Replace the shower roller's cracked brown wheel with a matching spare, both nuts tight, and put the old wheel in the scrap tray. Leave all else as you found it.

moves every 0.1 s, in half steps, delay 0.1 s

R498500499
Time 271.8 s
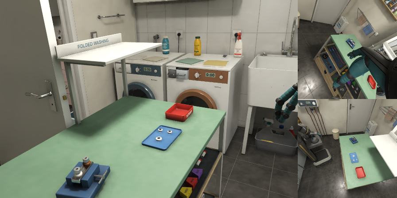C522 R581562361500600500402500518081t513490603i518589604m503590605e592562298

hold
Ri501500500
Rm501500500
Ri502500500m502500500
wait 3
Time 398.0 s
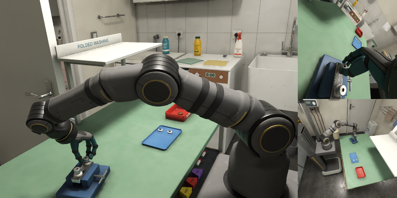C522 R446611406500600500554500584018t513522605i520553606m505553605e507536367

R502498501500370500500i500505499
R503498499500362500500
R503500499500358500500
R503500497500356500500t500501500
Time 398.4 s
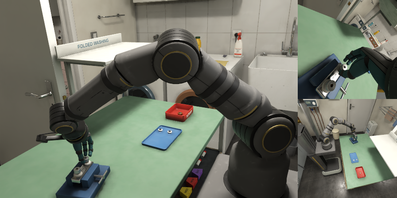C522 R446611406500600500490500599027t513519604i520559605m505559605e518522366

R503500497497360501500
R503500499497372501500
R502500501497382501500
R499498502499392502500
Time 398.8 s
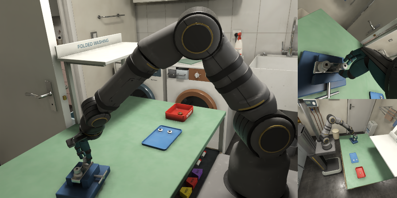C522 R446611406501600500431501572027t513520604i520559605m505559605e526516371

R499498504499400502500e547506632
R498494506499408504500
R497494503497404503500e553548662
R495492502497388503500
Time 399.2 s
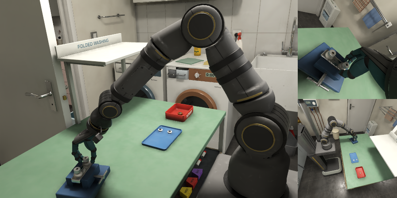C522 R447612405502600501402502518027t513520604i520559605m505559605e534518395

R494488504494374504500
R495484509494364504500m501500500
R495482513493360506500
R500488513494358504500
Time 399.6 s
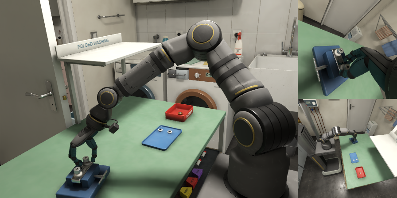C522 R446612405502600502411503454027t513520604i520559605m505559605e539536420

R501496509493358502500
R502500505494360500500
R503502503494372498500t500505500i500496500m500495500
R504502501497400497500
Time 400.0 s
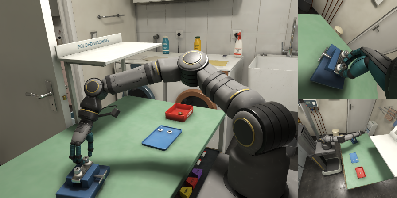C522 R446611406499600501459501409027t513520604i520559605m506559605e531551423

R504500500497432497500i500496500m500495500
R504498500499462497500t499504500i500496500m500495500
Rt499504500i500496500m500495500
Rt500504500i500496500m500495500
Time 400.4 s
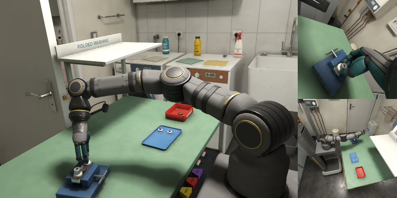C522 R446611406500600500503500400016t513525604i520554605m506553605e519558417

R502500501t500499500i500496500m499500500
Rt500502499i500499500m500499499
Rt500506498m500497498
Rt501511497i499498499m500495498
R502500501500502500500t501509498
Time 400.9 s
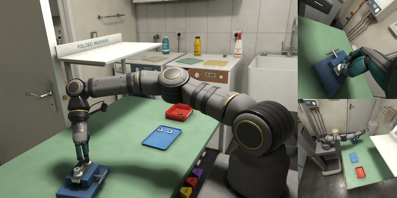C522 R446611406500600500506500400013t513526604i520551605m506551605e518559416

R502498501500512500500i499497499
R502498501500530500500
R499498502500564500500
R499500502500596500500
